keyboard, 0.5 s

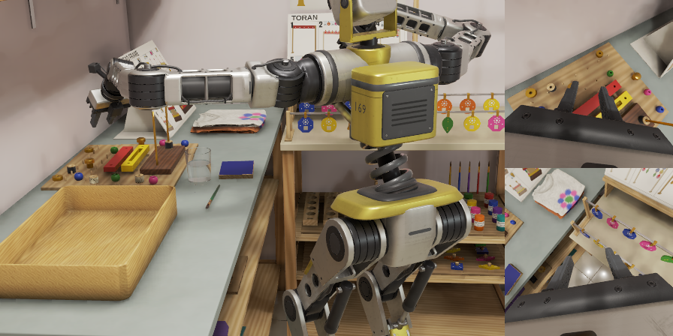R 256 356 2085, -40 81 43, 74 0 68, 60. L -431 449 1860, -42 73 54, 79 0 62, 38. Base. Camera 591, -1 31 95, 100 4 0

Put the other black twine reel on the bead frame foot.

L> a72 f63 s40 q1
